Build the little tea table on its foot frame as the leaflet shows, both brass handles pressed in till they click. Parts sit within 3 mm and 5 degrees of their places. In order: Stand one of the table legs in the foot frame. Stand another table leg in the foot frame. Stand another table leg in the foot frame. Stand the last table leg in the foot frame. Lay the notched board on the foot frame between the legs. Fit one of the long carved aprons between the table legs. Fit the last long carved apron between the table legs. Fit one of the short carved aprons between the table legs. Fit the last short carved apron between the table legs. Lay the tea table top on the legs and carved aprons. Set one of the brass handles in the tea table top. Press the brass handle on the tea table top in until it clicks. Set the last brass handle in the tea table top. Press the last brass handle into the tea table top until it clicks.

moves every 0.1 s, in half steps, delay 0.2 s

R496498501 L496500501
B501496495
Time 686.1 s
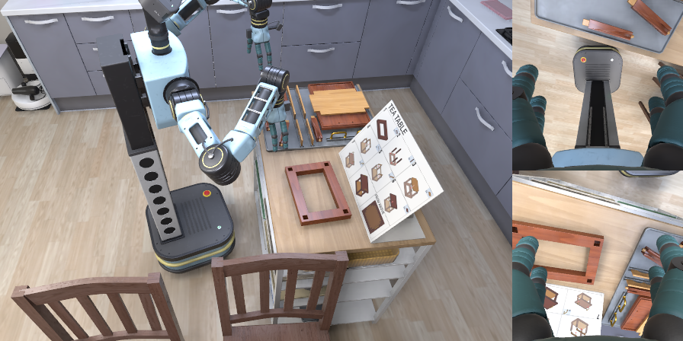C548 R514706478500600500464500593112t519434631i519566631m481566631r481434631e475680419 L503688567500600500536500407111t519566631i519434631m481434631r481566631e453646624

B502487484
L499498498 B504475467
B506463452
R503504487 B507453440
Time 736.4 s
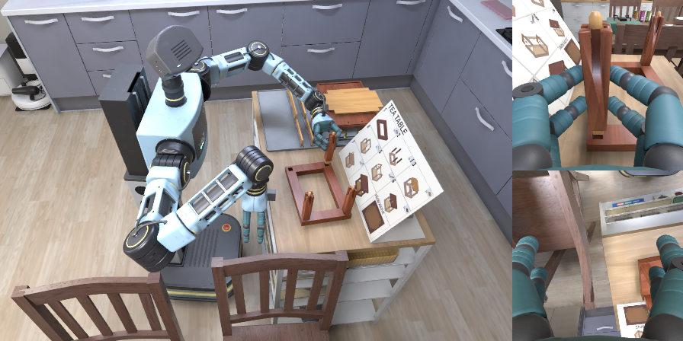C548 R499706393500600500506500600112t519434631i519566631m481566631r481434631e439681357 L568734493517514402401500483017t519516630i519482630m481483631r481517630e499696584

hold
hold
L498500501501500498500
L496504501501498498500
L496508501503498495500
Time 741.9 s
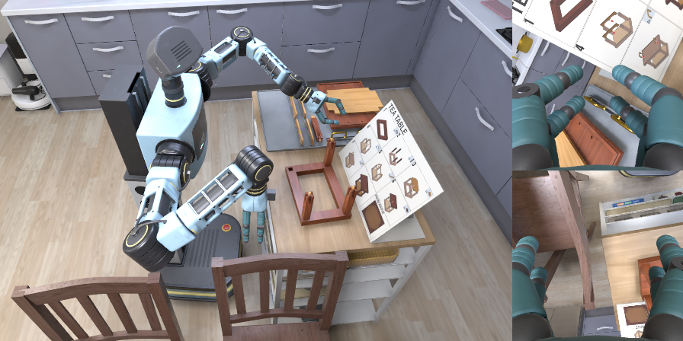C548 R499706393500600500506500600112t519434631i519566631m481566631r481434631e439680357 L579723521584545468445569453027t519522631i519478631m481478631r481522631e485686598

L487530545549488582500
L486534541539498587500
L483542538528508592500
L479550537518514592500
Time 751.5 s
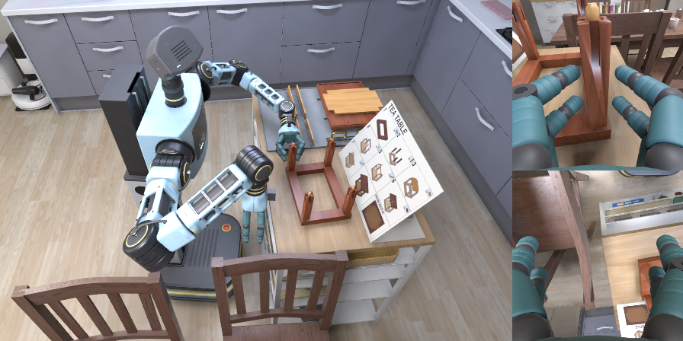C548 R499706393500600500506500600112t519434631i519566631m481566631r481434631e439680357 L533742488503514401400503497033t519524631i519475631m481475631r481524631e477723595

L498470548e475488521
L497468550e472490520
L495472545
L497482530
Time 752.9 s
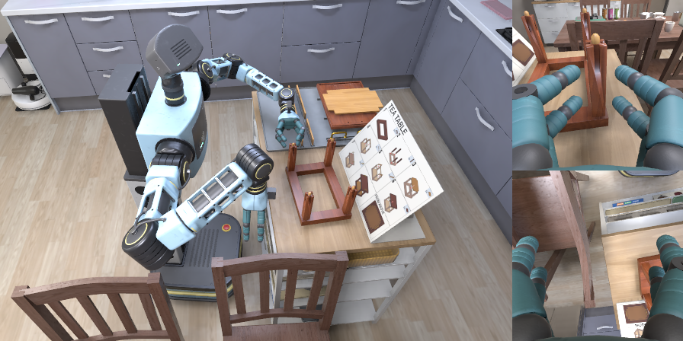C548 R499703393500600500506500600112t519434631i519566631m481566631r481434631e439678357 L532733498503514401400503497033t519524631i519475631m481475631r481524631e471717600

R498446501e500446500 L498446501e502446499
R498462501e501462498 L498464501e501458498
R498482501
hold
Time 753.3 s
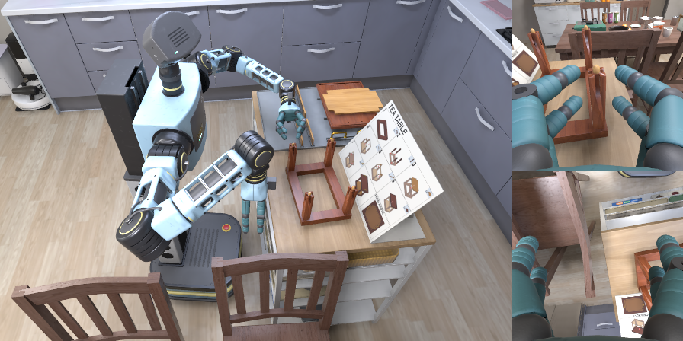C548 R499693393500600500506500600112t519434631i519566631m481566631r481434631e438668358 L532722498503514401400503497033t519524631i519475631m481475631r481524631e471708600

hold
hold
hold
B501506502
R498498501 B502517505
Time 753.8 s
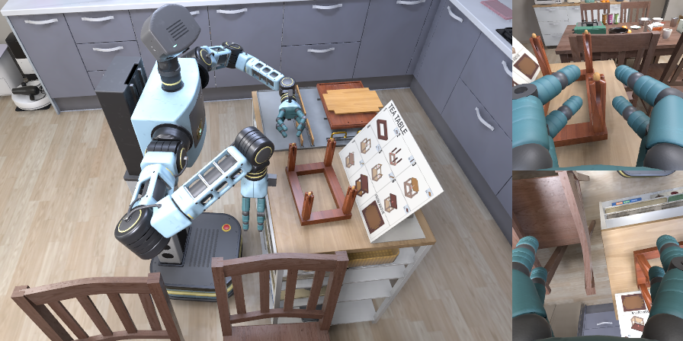C548 R499691393500600500506500600112t519434631i519566631m481566631r481434631e438666357 L532720498503514401400503497033t519524631i519475631m481475631r481524631e471705600

B503529509
B504540513
B506550516
B507557519
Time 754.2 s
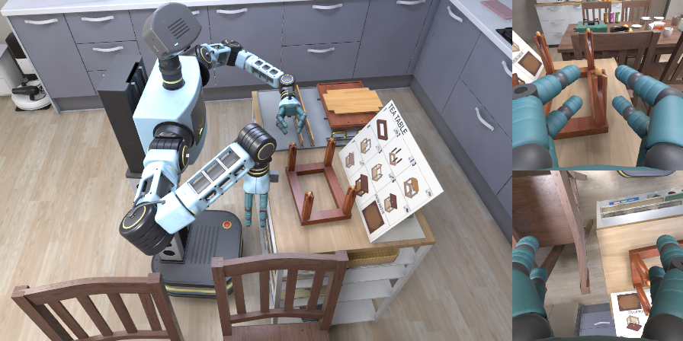C548 R501691399500600501505499600112t519434631i519566631m481566631r481434631e441665364 L533720504504515401400503496033t519524631i519475631m481475631r481524631e471705607

B507562520
B507566521
B507567521
B507565522
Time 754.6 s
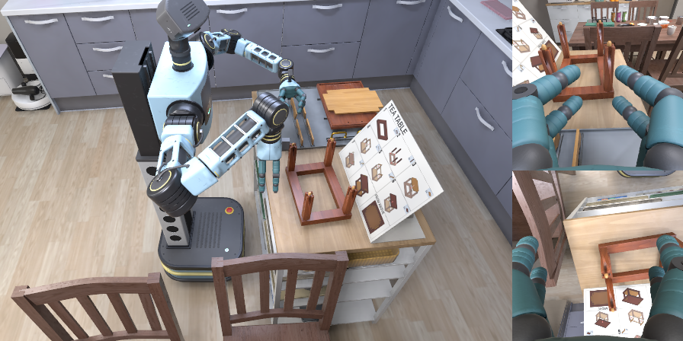C548 R510691428500600500500500600112t519434631i519566631m481566631r481434631e452665388 L536721535510514401400503491033t519524631i519475631m481475631r481524631e468705632

B506562521
B506556518
B505548515
B504538512
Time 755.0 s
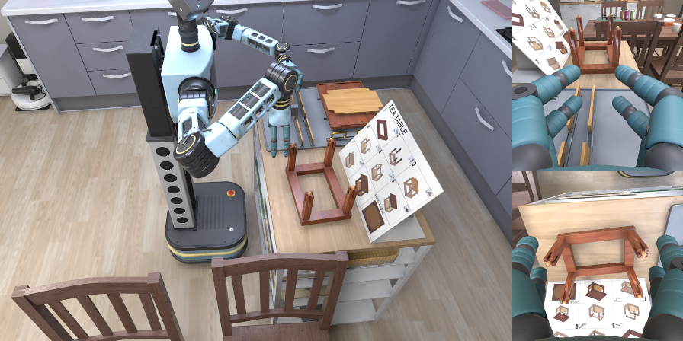C548 R518691461500600500493500600112t519434631i519566631m481566631r481434631e462665417 L537720569516514402401503484033t519524631i519475631m481475631r481524631e463705662

B503527509
B502515505
hold
hold
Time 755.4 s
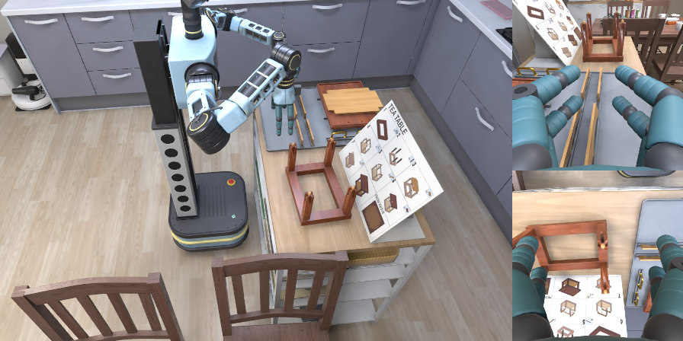C548 R521690482500600500490500599112t519434631i519566631m481566631r481434631e467666436 L536720591520514403402503481033t519524631i519475631m481475631r481524631e459705681

hold
hold
hold
R502496508506498498500t500504500i500496500m500496500r500504500 L502502506507500494500t500505500i500495500m500495500r500505500
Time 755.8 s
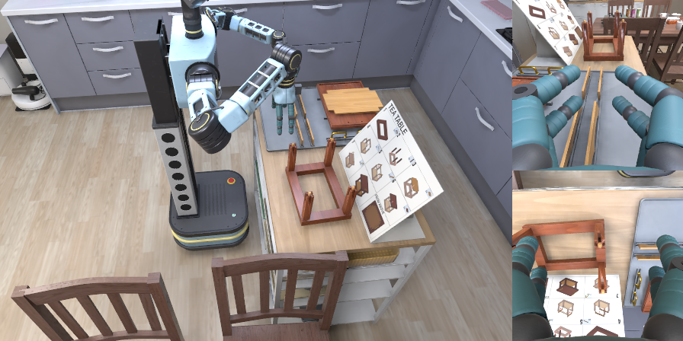C548 R521691482500600500489500599112t519434631i519566631m481566631r481434631e468665437 L536720591520514403402503481033t519524631i519475631m481475631r481524631e459705682

R506496509516494498500t500512500i500488500m500488500r500512500 L505502505516500490500t500517500i500484500m500483500r500517500
R516494512536486495500t500512500 L512506507531498477500t500523500i500477500m500477500r500523500
R525494518551478491500t500511500i500489500m500489500r500511500 L518510512547498467500
R536492526569472488500t500502500i500499500m500499500r500501500 L525514516564496454500
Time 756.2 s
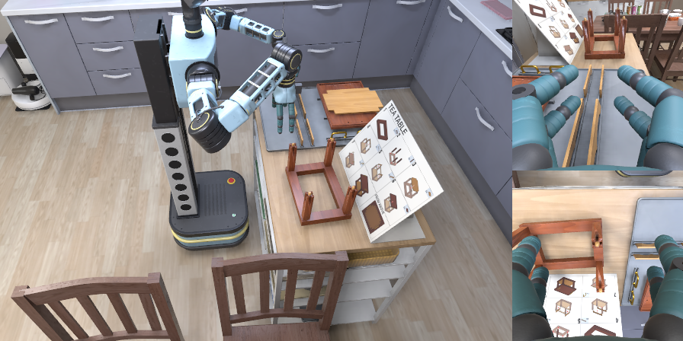C548 R522690483500600503488497599107t519439631i519562632m481562632r481438632e468666437 L537721592520517404402507481043t519530631i519471631m481471631r481529631e459704682

R542490532581468485500t500513501i500479501m500479501r500521501 L530514521575496447500
R547490537586466481500t500504500i500496500m500496500r500504500 L537514523580494442500
R548490541587468475500i500498499m500498499r500502499 L540512525581494437500
R549492545584470467500t500511499i500484498m500484498r500516498 L546510525578492434500
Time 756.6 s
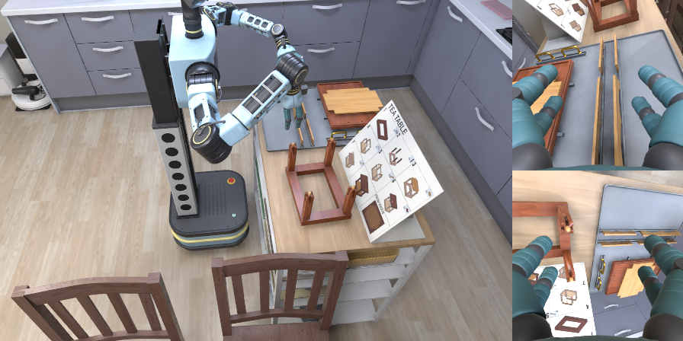C548 R527689488502592538473464589086t519449632i519551632m481551632r481449632e468677436 L541724594528541413407534486079t519548631i519453631m481453631r481547631e461698684

R551492551582474460500t500499499i500502499m500502499r500498499 L550504526575492431500
R552492555580478452500e509590520 L554496525569492426500
R553494560577484447500 L556490524566494422500
R559496565573494441500 L557486520562498420500
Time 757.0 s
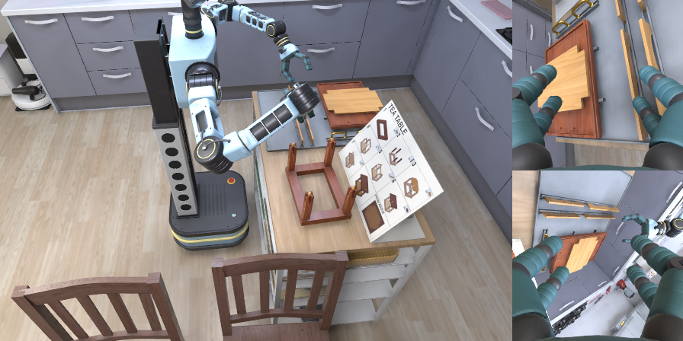C548 R535688495503567574453435560066t519458632i519540632m481540632r481460632e469690437 L548726598547560435423564503079t519548631i519452631m481452631r481548631e464694684

R563498572570506438500 L555482514559502416500
R568504579562520438500 L552480507554510415500
R574510586552534439500 L548478502552520414500
R582522590533548444500 L542480495550530416500
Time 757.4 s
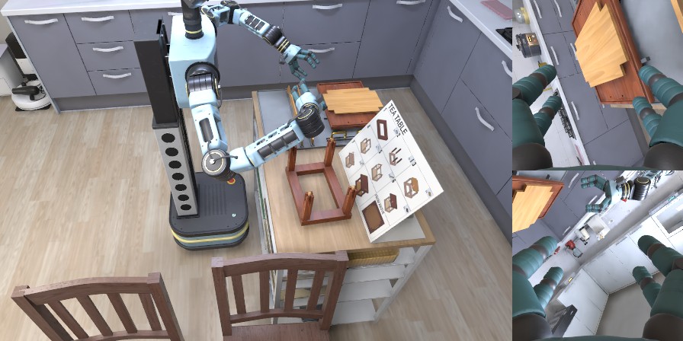C548 R546686507512521597426437522079t519453631i519547631m481547631r481453631e472708443 L559724603577550461462586535079t519548631i519452631m481452631r481548631e466698682

R584532592511560449500 L536482488551538420500
R582546590485564460500e502534532 L530488482551546427500
R574554586461564471500e514486492 L525494477552552432500
R562560579439554481500e540440463 L518502475555560440500
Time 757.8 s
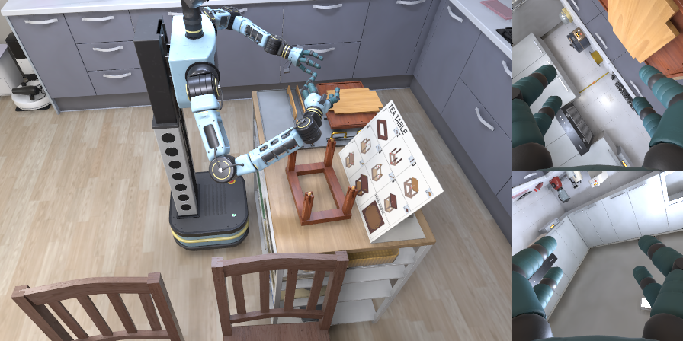C548 R561689521535491593414458529079t519452631i519548631m481548631r481452631e473725456 L568720602589520459511578561080t519548631i519452631m481452631r481548631e466704680

R549562568425544489500e561436472 L514508474557566450500
R541564555416532495500e577452500 L508516477560568459500
R536566544410522503500 L507520480564568469500e559462487
R533564537406512510500 L504526484569568478500
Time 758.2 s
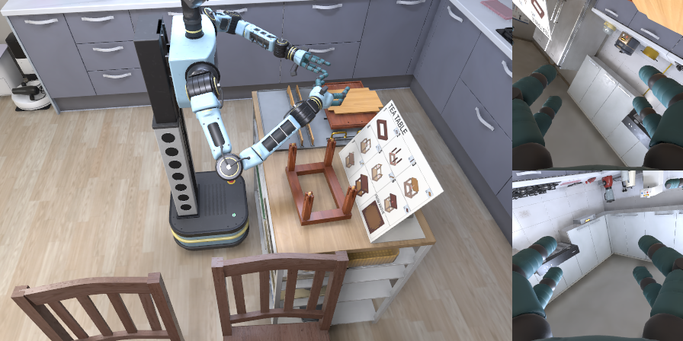C548 R573699535562509578424483563079t519452631i519548631m481548631r481452631e478720454 L572719597575506435556545569080t519548631i519452631m481452631r481548631e468707677

R528564534405504515500 L503532489575566486500
R520560530406492521500 L501536496579562494500
R516560529410482528500 L501536504583556501500
R509558527414472533500 L503538512589550508500
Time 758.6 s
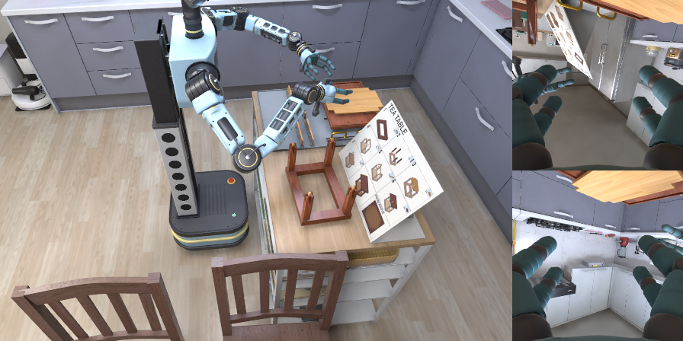C548 R580712542567547557430516569079t519452631i519548631m481548631r481452631e494716460 L572724593547525416585510551080t519548631i519452631m481452631r481548631e479700675

R505560526419466538500 L505538519592542513500
R503560526426458542500 L505536526595534516500
R499562527434452548500 L506532530598526518500
R497564530445448552500 L505526536600516517500
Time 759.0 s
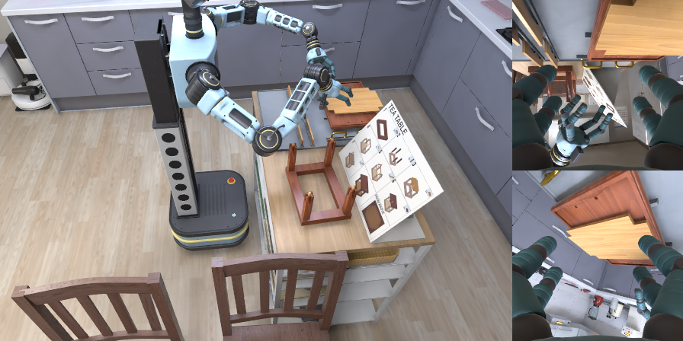C548 R582723547550580532417533545079t519452631i519548631m481548631r481452631e510708474 L572731595521566428597494522080t519548631i519452631m481452631r481548631e492689667

R496566530454446553500 L506522540600508519500
R494564524465452547500 L507520542598500520500
R492558519475462538500 L506520540596496518500
R494546510485478523500 L505522534582494513500
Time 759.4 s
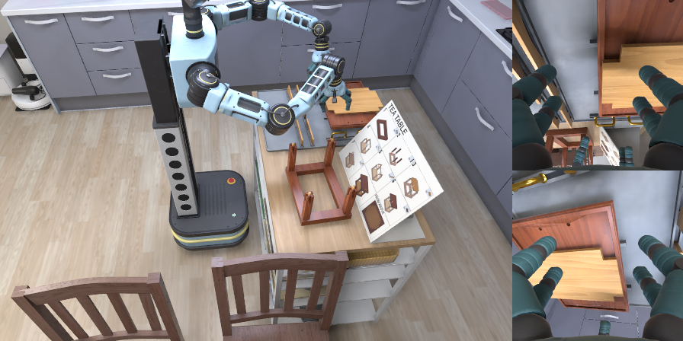C548 R582735551517598511402516509079t519452631i519548631m481548631r481452631e519699493 L574738602506596472600496507080t519548631i519452631m481452631r481548631e503677653

R495532505492488510500 L502524524565496510500
R496518501497496503500 L497524513541496506500
L495524503522498505500
L494518500509500502500
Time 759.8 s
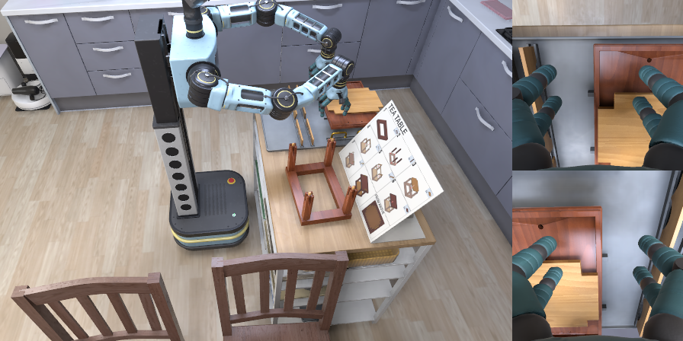C548 R581743554499600501400499491079t519452631i519548631m481548631r481452631e521696506 L575741609497599517600501509080t519548631i519452631m481452631r481548631e510675634

L496510499
hold
R498498499
hold
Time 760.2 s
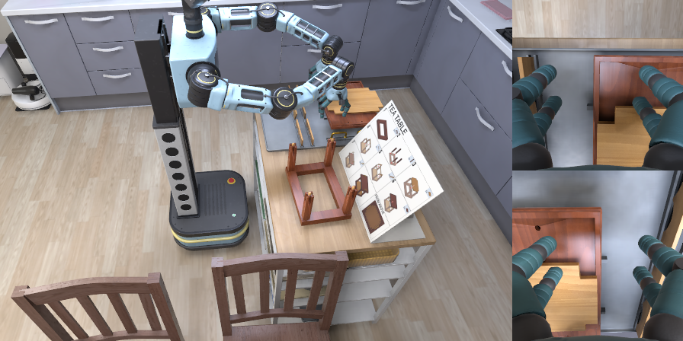C548 R581745554498600500401498490079t519452631i519548631m481548631r481452631e521696506 L575744611494595530599503510080t519548631i519452631m481452631r481548631e510677628

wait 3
R496498499 L494498500
R493496498
hold
R496498499
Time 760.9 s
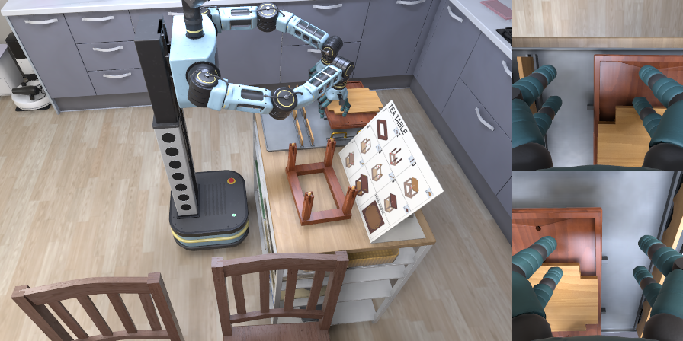C548 R581745554498600500401498490079t519452631i519548631m481548631r481452631e521696506 L575744611494595530599503510080t519548631i519452631m481452631r481548631e510677628

hold
hold
hold
R496506499 L495508497
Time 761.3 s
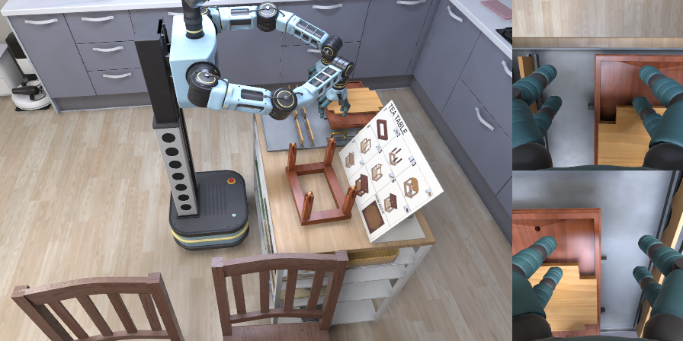C548 R580745554498600500401498490079t519452631i519548631m481548631r481452631e521696506 L575744611494595530599503510080t519548631i519452631m481452631r481548631e510677628

R495516497 L497518495501500498500
R497530497 L496530493
R497536497 L496532493
R498532499 L498528492
R497524503 L496518491
